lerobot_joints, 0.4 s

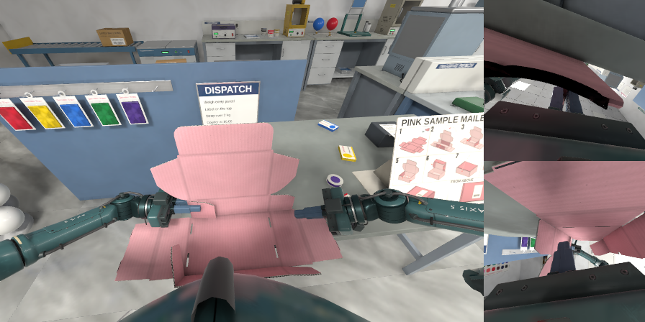R joints 61 80 -98 116 -30 24 -114, 372 -201 862, 29 82 -50, -95 18 -25, 0. L joints 46 46 -78 79 -15 60 -112, 433 91 859, -6 -100 -5, 99 -6 -9, 7. Torso joints 383. Base. Head -6 42. Camera 112 -9 1317, 74 -8 -67, -11 -99 0
{"right_j1.pos": 61.1, "right_j2.pos": 80.3, "right_j3.pos": -98.1, "right_j4.pos": 116.3, "right_j5.pos": -29.8, "right_j6.pos": 24.4, "right_j7.pos": -114.0, "right_grip.pos": 0, "left_j1.pos": 46.0, "left_j2.pos": 46.4, "left_j3.pos": -77.6, "left_j4.pos": 79.3, "left_j5.pos": -14.6, "left_j6.pos": 60.0, "left_j7.pos": -112.2, "left_grip.pos": 6, "t1.pos": 382.6, "forward.pos": 0.0, "left.pos": 0.0, "turn_left.pos": 0.0, "pan.pos": -6.1, "tilt.pos": 42.1}

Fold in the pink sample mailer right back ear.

{"right_j1.pos": 49.8, "right_j2.pos": 78.0, "right_j3.pos": -90.2, "right_j4.pos": 105.3, "right_j5.pos": 0.1, "right_j6.pos": 32.0, "right_j7.pos": -127.5, "right_grip.pos": 0, "left_j1.pos": 46.0, "left_j2.pos": 46.4, "left_j3.pos": -78.0, "left_j4.pos": 79.0, "left_j5.pos": -15.1, "left_j6.pos": 59.9, "left_j7.pos": -112.1, "left_grip.pos": 4, "t1.pos": 382.3, "forward.pos": 0.1, "left.pos": -0.1, "turn_left.pos": 0.0, "pan.pos": -6.1, "tilt.pos": 42.1}
